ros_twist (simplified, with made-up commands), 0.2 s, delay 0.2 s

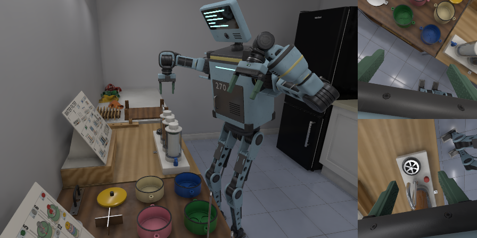R 337 -307 308, 0 1 -100, -94 35 0, 70. L 397 391 452, 44 -1 -90, 0 -100 1, 110. Base. Camera 1079 1010 654, -51 -79 -33, -85 53 1

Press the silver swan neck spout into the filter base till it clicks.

finished: true
